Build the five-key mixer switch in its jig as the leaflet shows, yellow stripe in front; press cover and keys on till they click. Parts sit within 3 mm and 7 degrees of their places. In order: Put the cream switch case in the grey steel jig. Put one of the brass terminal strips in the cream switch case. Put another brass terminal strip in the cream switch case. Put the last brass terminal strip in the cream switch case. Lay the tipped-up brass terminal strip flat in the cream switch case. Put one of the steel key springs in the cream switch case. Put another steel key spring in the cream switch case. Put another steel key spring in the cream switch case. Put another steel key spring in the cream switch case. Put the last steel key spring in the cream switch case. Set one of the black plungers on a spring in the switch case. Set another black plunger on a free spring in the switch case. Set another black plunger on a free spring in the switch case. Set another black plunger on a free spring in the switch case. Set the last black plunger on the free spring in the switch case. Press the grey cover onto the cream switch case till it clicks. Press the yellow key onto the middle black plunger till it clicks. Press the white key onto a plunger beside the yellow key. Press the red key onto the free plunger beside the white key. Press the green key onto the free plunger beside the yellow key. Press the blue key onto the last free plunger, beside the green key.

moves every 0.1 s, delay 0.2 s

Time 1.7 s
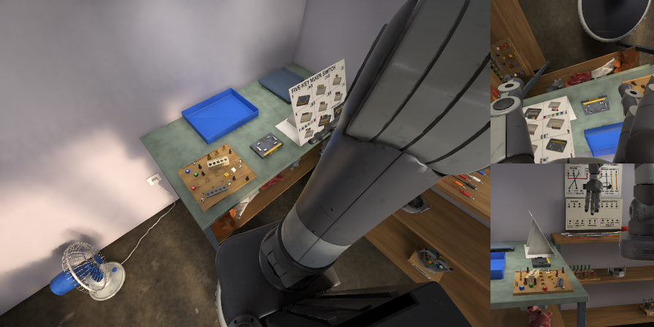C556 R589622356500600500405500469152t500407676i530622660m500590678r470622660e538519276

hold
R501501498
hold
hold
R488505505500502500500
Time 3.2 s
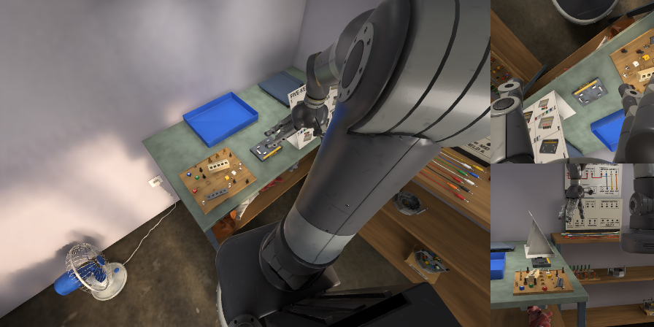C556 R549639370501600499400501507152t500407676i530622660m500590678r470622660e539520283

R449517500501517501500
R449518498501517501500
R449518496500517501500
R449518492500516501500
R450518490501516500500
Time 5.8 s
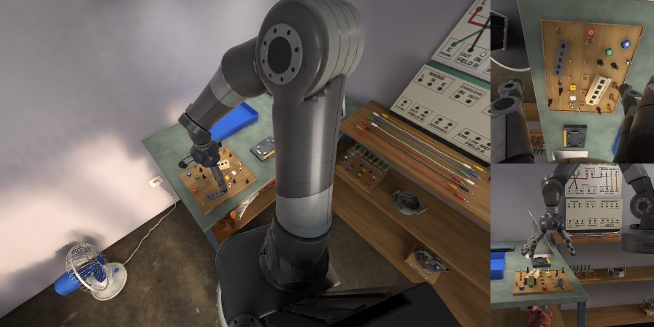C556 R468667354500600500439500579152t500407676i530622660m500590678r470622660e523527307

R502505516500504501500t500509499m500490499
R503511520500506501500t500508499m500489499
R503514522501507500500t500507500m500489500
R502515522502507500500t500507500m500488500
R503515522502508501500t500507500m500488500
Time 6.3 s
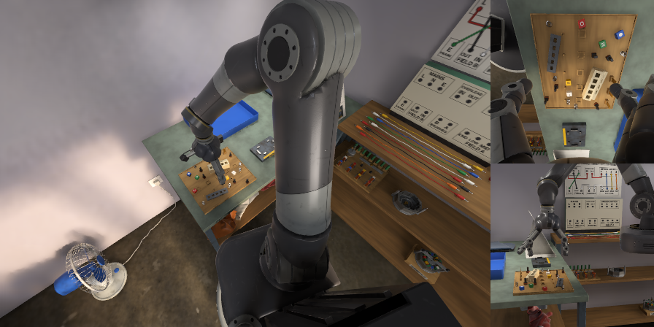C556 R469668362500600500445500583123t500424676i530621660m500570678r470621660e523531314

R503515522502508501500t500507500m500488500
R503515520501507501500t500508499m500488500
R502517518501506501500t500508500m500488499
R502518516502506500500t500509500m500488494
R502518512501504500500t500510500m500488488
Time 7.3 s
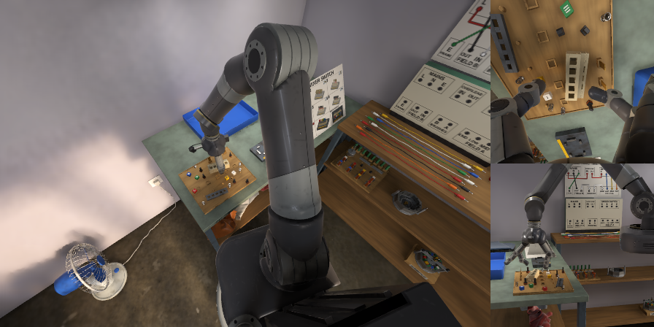C556 R471686380499600503462497593063t500447676i530621660m500532661r470621660e518543330

R501504499t500512484
R501502499t500512488m500498500
Rt500509493
Rt500504500m500499500
Rt500498504i500502498m500492497r500502498
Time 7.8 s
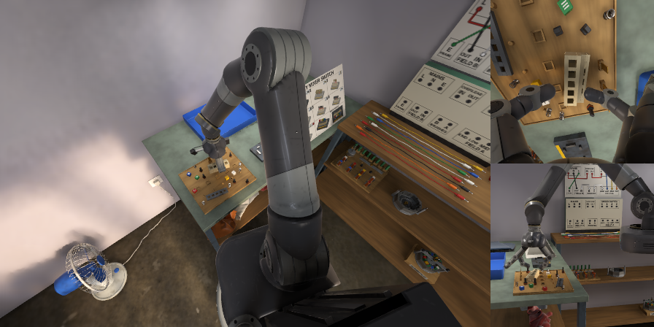C556 R471689381499600503462497593039t500466659i530621660m500528660r470621660e517544331

Rt500495503i500504496m500500501r500504496
R501501499t500504498i500504496m500501500r500504496
R501506499t500505497i500503497m500504501r500503497
R500512499i500503497r500503497
R500513500i500503497r500503497
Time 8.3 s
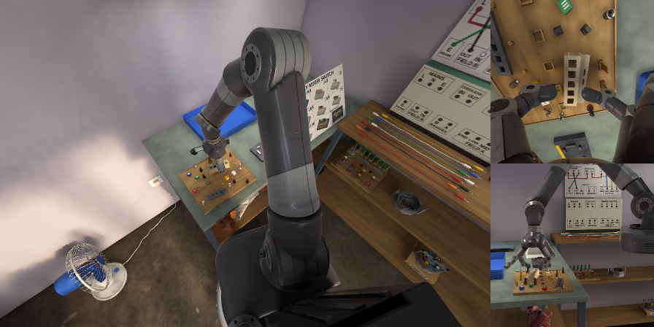C556 R471690381499600503462497593036t500467659i530620661m500526660r470620661e517545332

R500511499i500503497r500503497
R500506499i500503497r500503497
R501502499i500503497r500503497
Ri500503497r500503497
Rt500504500i500508493m500496500r500508493
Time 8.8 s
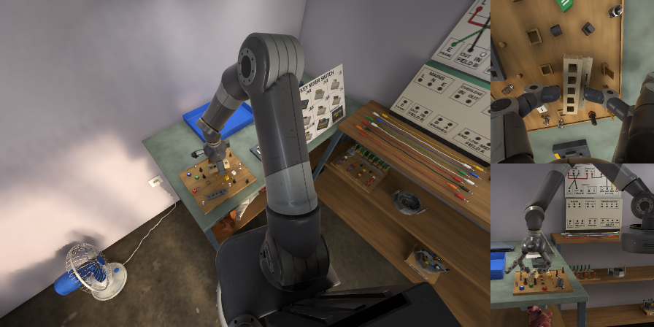C556 R471695381499600503462497593034t500470658i530617663m500527660r470617663e515547334

Rt500505500m500495500
hold
Rt500503500m500495500
Rt500503500m500495500
Rm500495500
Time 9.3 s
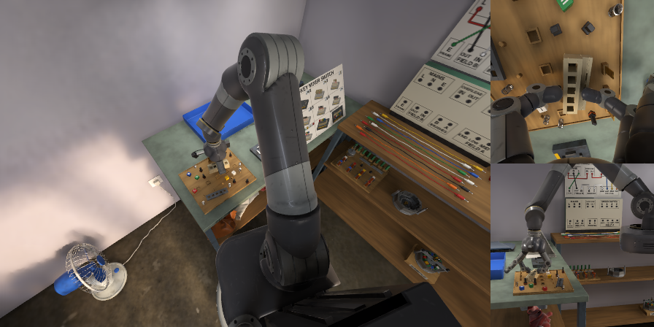C556 R471695381499600503462497593025t500475658i530621660m500523660r470621660e515547334

Rt500503500m500495500
Rt500504500m500495500
Rt500500499m500498499
Rt500503498i500500499m500494497r500500499
Rt500505496i500496503m500490494r500496503
Rt500507496i500493506m500489494r500493506
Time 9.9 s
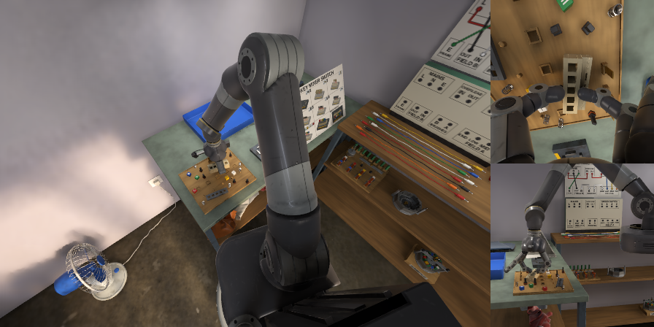C556 R471695381499600503462497593018t500477659i530622660m500518661r470622660e515547334

R500499499t500508496i500494505m500487493r500494505
R501490500i500495503m500487494r500495503e507500502
R505480501i500496503r500495503
R518476507500498501500i500497502
R531478514500496501500
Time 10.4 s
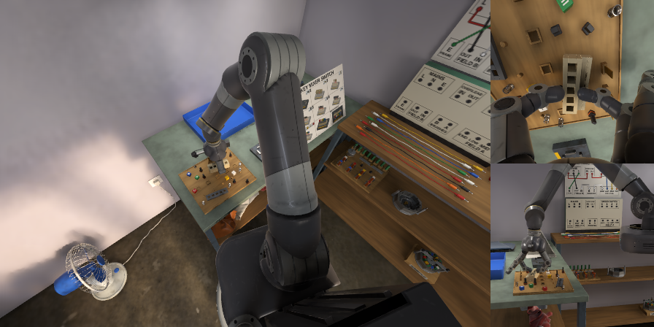C556 R471692381499600503462497593018t500477658i530609669m500518660r470609669e518545332

R541489519500495500500
R545498521500494500500
R546503522500493500500i500499501r500505497
R547503522500492500500
R547502521500492500500
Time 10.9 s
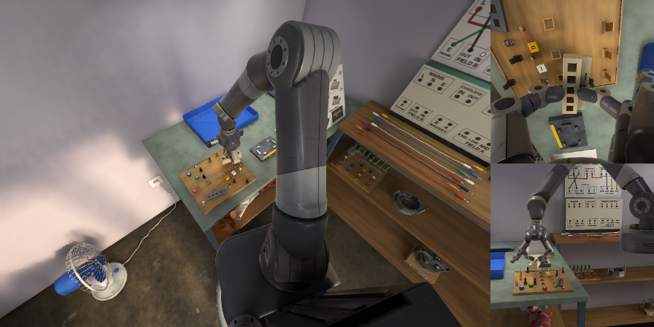C556 R491685391498600503454496589018t500476658i530608670m500518661r470603674e533543332

R546502521500493499500
R545502521500493499500
R545502521500493500500
R542503519501494500500e526516510
R536504516501496500500e521516510
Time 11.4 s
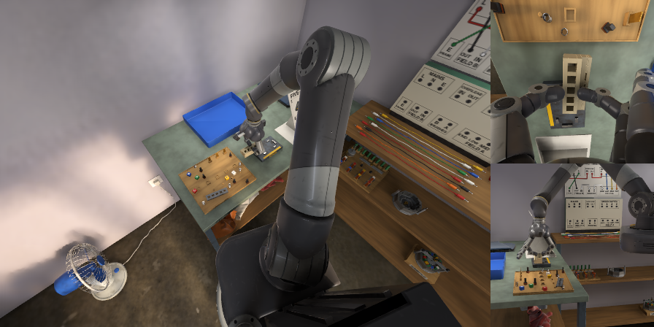C556 R516686403498600502441497581018t500476658i530606672m500518661r470608671e548547335

R526506512500498500500
R517507507
R508504503501500499500
R503501500
hold
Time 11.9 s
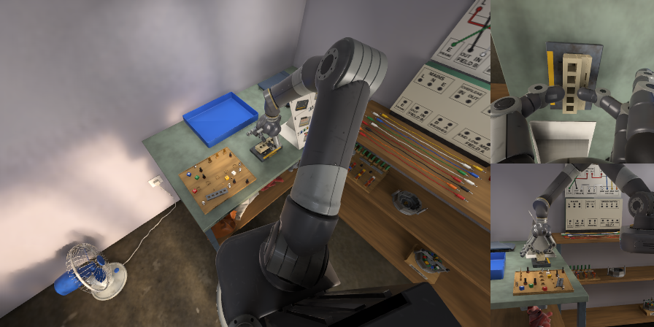C556 R532689410498600502436497577018t500476658i530606672m500518661r470608671e555552337

hold
R502502499
R503503499
R502503499501500499500
R501504499
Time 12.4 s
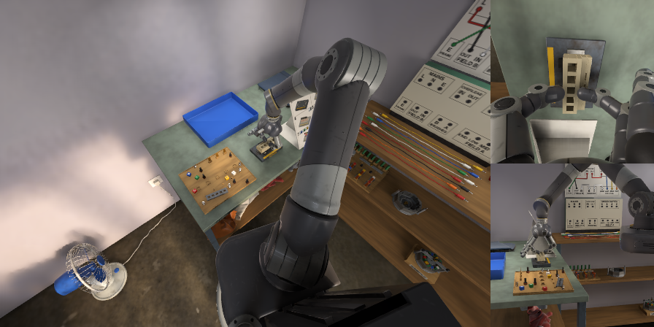C556 R532689411498600503436497577018t500476658i530606672m500518661r470608671e555552337

R500504499500500500500
R500505499
R501504499
R500502499
R500501499
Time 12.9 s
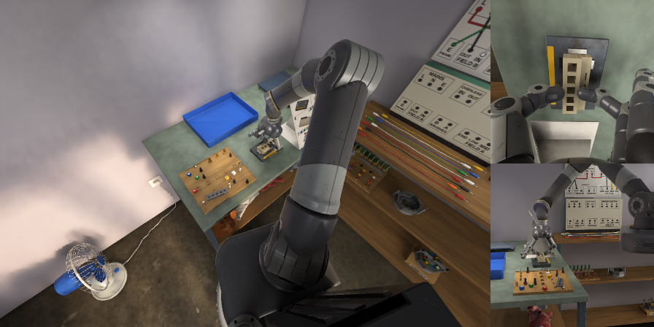C556 R533692411499600503437497577018t500476658i530606672m500518661r470608671e555553338

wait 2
Rt500506498m500490495
Rt500502499m500497498
Rt500499500i500501500m500501500
Rt500498500m500502500
Rt500496500m500504500
Rt500493500i500506496m500509500r500505497
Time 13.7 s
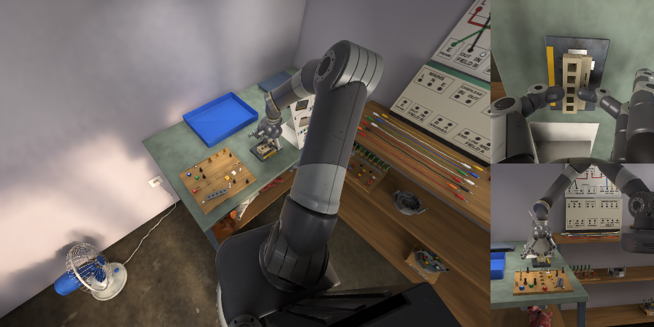C556 R533692411499600503437497577018t500476658i530605672m500518661r470608671e555554339

Rt500496500i500512492r500511492
Ri500513490
Ri500511492r500506495
Ri500508493r500505495
R499499498500501500500t500507500i500506494m500495500r500508493
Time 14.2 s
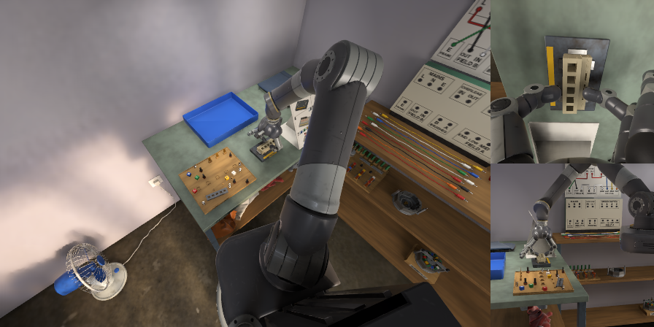C556 R533692411499600503437497577032t500471658i530617664m500527661r470617664e555554339

R494494497500506500500t500511500m500488500
R487489496500513500500t500502499i500502499m500497498r500504497
R478491494501524500500t500503498i500498502m500495497r500497503
R471496493501534501500t500501500i500501500m500496500r500500499
R471499493501537501500m500496501r500501499
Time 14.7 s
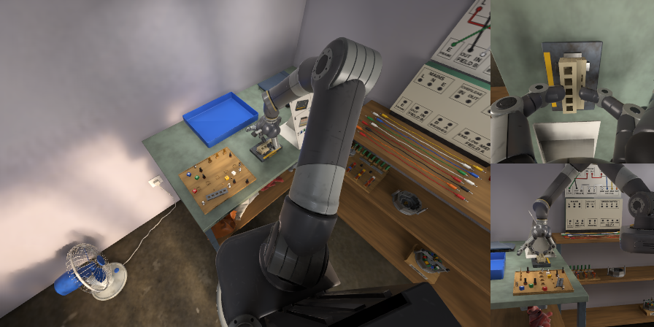C556 R529689410500600504449497586020t500477658i530625657m500520660r470624657e549550337

R473500493501538500500t500503500m500497501
R475501494501539500500t500504500
R475501494501538500500t500502499i500498501m500496498r500502498e471503504
R476501494501538500500t500502500i500499500m500499500r500502498
R477501494501538500500t500501499i500499501m500497499
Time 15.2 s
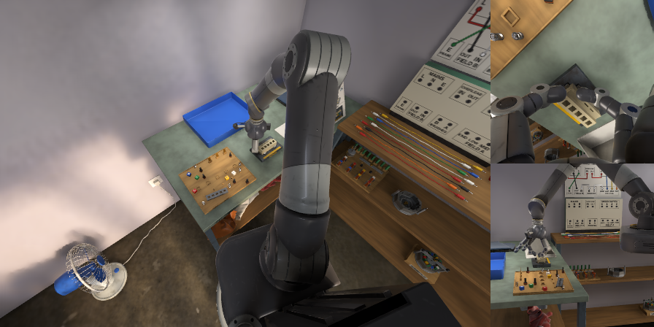C556 R515688407502600505513495599013t500480658i530625657m500516660r470622659e535547336

R477500494501538500500t500504498i500496504m500494497r500499501
R478500494501538499500t500501500i500501500m500499500r500503497
R478501495501538499500t500501501m500503502r500504496
R478502495501538499500
R478501494500538499500r500505496
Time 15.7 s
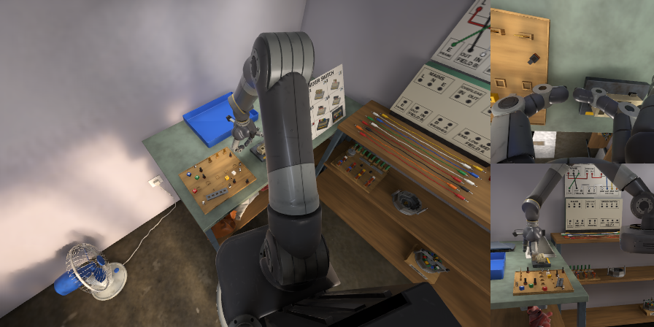C556 R500688404506600503581493558005t500483657i530623659m500511658r470621660e515547334

R477500494500538499500e475511502
R477501494501538499500
R476502495501538499500r500501499
R474501494500538499500
R473501494500538499500
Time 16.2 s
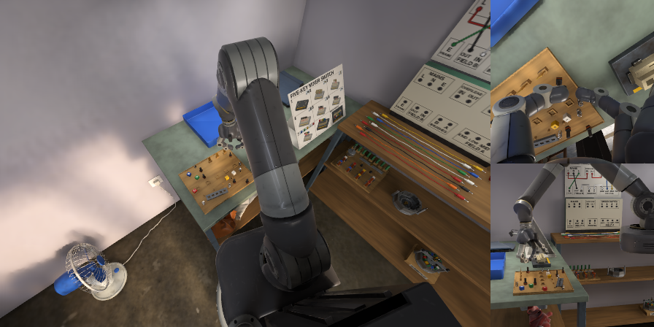C556 R487689401509600498599491486009t500483658i530624657m500515660r470625656e501550332

R472502493500538499500
R470503493500535500500
R474505494500524500500
R482506495500513500500
R492505497500505500500
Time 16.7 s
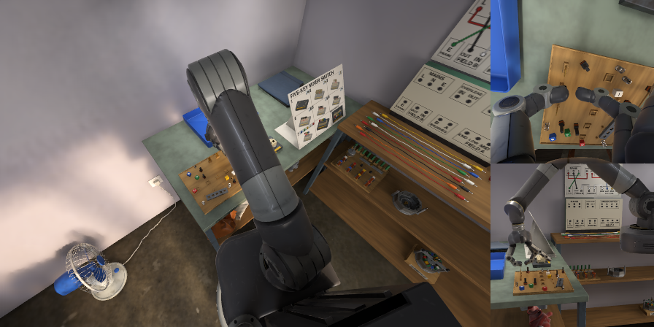C556 R472690398507599492566490426009t500483658i530624657m500515660r470625657e488556330

R498502498
hold
hold
R501506498
R501512498
R502514498e500512511
